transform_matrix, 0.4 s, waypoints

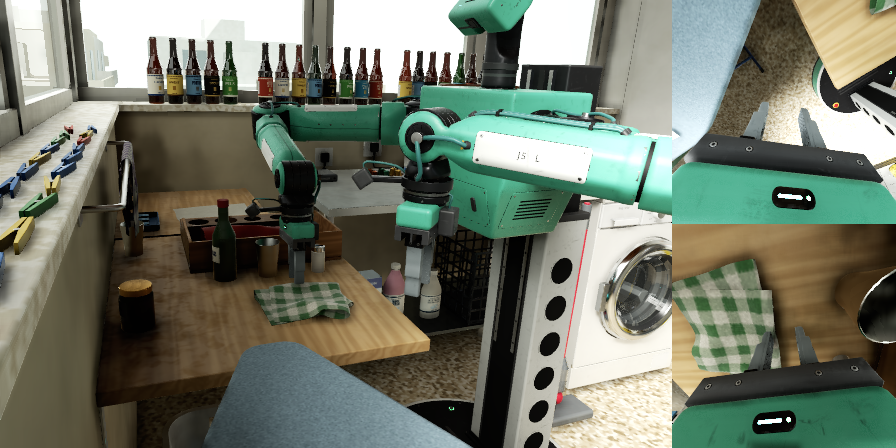R 487 -53 31, 1 7 -100, -5 -100 -7, 32. L 438 337 165, 1 0 -100, -74 -67 0, 43. Camera 827 925 450, -38 -88 -28, -92 39 3
right matrix: 0.998 -0.055 0.012 0.487 -0.056 -0.996 0.069 -0.053 0.008 -0.070 -0.998 0.031; gripper: 0.032
left matrix: 0.667 -0.745 0.007 0.438 -0.745 -0.667 -0.005 0.337 0.009 -0.002 -1.000 0.165; gripper: 0.043

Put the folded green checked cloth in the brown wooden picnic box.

right matrix: 0.988 -0.153 0.007 0.491 -0.153 -0.988 -0.002 -0.043 0.007 0.001 -1.000 0.088; gripper: 0.038
